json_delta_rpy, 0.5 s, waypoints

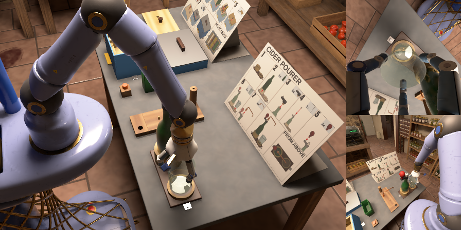R 397 -183 138, -1 0 -100, -19 98 0, 80, tips 0 -47 147, 41 23 146, -43 24 146. Base. Camera 167 -788 1107, 21 63 -75, 95 -32 0

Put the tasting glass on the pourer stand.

{"arm": {"position": {"x": 0.4, "y": 0.0, "z": -12.6}, "grip": 0.46, "thumb": {"thumb_x": 0.0, "thumb_y": 16.4, "thumb_z": -2.7}, "index": {"index_x": -20.9, "index_y": -12.1, "index_z": -5.0}, "middle": {"middle_x": 20.0, "middle_y": -14.0, "middle_z": -4.0}}, "base": {"forward": 0.1, "left": 0.0, "turn_left": 0.0}}
